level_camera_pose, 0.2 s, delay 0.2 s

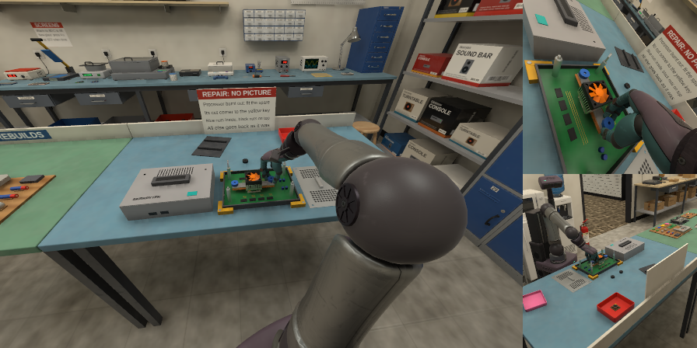R 34 429 540, 0 100 0, -71 0 71, 17, tips 14 30 124, 23 61 125, 6 63 125, -10 43 56, -22 42 51. Base. Head -24 37. Camera 1342, 0 60 80, 100 0 0
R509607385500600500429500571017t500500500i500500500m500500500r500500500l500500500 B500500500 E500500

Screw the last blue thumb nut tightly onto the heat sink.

R509608385500600500429500571002t502520493i498490497m500491496l501499501
